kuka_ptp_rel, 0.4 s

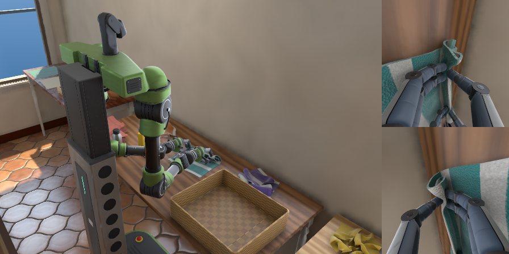R joints -29 -11 93 -115 -31 -64, 565 -76 837, 82 1 -57, -57 0 -82, 2, tips 0 -12 146, 12 6 147, -12 7 147. L joints -31 -16 96 -114 -34 -65, 533 83 835, 82 0 -58, 58 0 82, 0, tips 0 10 144, 12 -6 146, -12 -5 146. Torso joints 629. Base. Camera -564 -1196 1920, 57 66 -48, 76 -65 1

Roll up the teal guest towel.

R: PTP_REL {A1 1.17, A2 0.65, A3 6.42, A4 34.44, A5 3.63, A6 -33.57}
R: GRIP(5.3)
R: SET_thumb({thumb_x 0.0, thumb_y -27.4, thumb_z 13.1})
R: SET_index({index_x 0.0, index_y 26.6, index_z 9.7})
R: SET_middle({middle_x 0.0, middle_y 25.8, middle_z 9.4})
L: PTP_REL {A1 1.44, A2 0.53, A3 6.73, A4 32.29, A5 3.98, A6 -31.08}
L: GRIP(5.8)
L: SET_thumb({thumb_x 0.0, thumb_y 26.6, thumb_z 12.8})
L: SET_index({index_x 0.0, index_y -25.1, index_z 9.1})
L: SET_middle({middle_x 0.0, middle_y -24.9, middle_z 9.1})
